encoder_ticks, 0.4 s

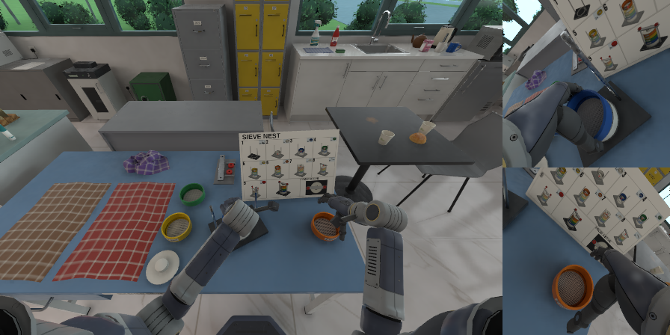R joints 60 11 -40 105 25 -80 -27, 457 -290 882, 0 0 -100, 98 21 0, 96, tips 15 -28 114, 21 121 114, 4 122 115, -13 123 112, -29 119 91. L joints -9 16 -32 100 -23 -93 53, 454 46 887, 0 0 -100, -95 -30 0, 96, tips 15 12 122, 21 -108 122, 4 -105 126, -13 -103 122, -28 -102 103. Torso joints 631. Base. Head 0 45. Camera 115 -1 1494, 71 0 -71, 0 -100 0
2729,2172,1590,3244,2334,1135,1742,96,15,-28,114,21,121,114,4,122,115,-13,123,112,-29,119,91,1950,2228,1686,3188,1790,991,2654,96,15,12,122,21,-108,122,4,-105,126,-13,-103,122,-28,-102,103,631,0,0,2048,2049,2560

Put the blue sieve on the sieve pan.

2729,2172,1590,3244,2334,1135,1742,96,15,-27,114,21,121,115,4,122,115,-13,123,112,-29,118,91,1954,2229,1689,3187,1791,995,2649,88,15,1,124,20,-98,125,5,-94,126,-13,-103,122,-28,-102,104,631,0,0,2048,2050,2560
